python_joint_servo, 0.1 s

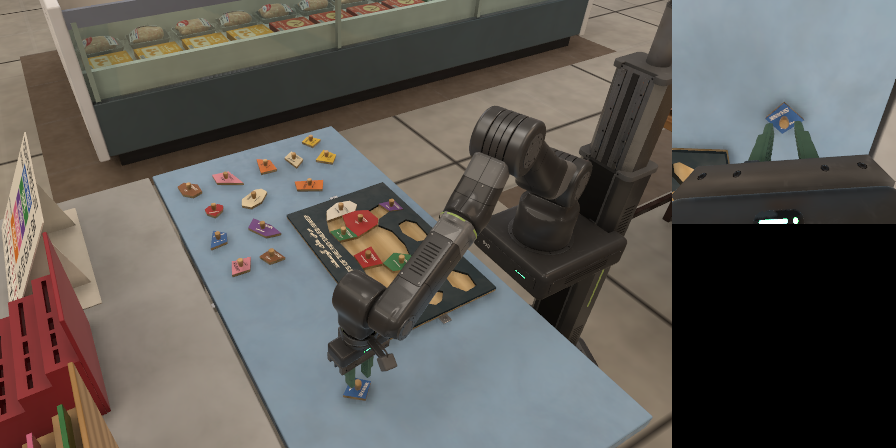R joints -20 60 53 0 67 102, 705 160 53, 0 0 -100, 99 14 0, 28. Torso joints 430. Base. Camera 1024 684 945, -36 -68 -64, -88 47 -1
arm.servo_j([-0.342, 1.055, 0.922, -0.002, 1.168, 1.775])
arm.gripper.move(0.028)
torso.move(0.430)
base.move(0.000, 0.000, 0.000)

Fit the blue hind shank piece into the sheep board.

arm.servo_j([-0.341, 1.061, 0.923, -0.002, 1.161, 1.775])
